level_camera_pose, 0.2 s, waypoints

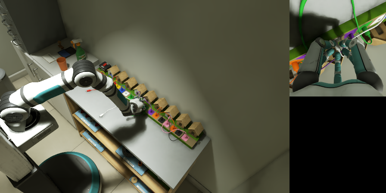R 29 1147 893, 29 63 72, 22 -77 59, 25, tips 0 -21 147, 19 -6 146, 12 17 146, -12 16 146, -18 -6 146. Base. Camera 1203, 4 77 64, 100 -6 0
R507787473529563572522423559025t500500500i500500500m500500500r500500500l500500500 B500500500

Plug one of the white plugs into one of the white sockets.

R507787473529563572522423559029t500499500i502499500m501501500r499502500l494498501 B500501500
